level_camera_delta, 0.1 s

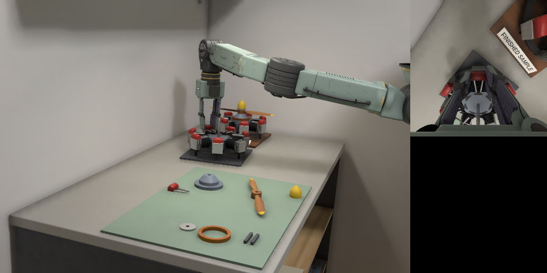R 29 356 1630, 0 100 -1, 92 0 39, 29. Base. Camera 442, 1 24 97, 100 -5 0

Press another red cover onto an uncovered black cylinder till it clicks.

R500502500500500500488 B500500500
